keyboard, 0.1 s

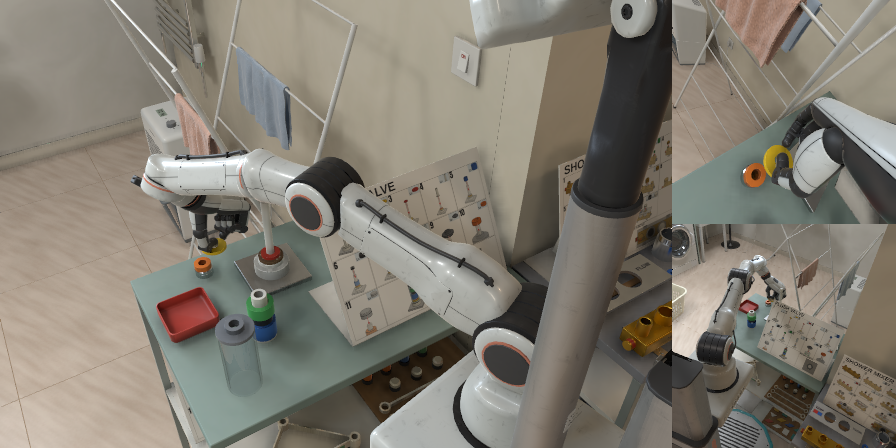R -298 968 1152, -2 100 -4, 55 5 83, 3, tips 24 49 155, 25 83 157, 9 63 89, -14 61 80, -31 59 72. Base. Camera 1035, -2 62 78, 100 3 0

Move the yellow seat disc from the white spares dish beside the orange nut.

> x3
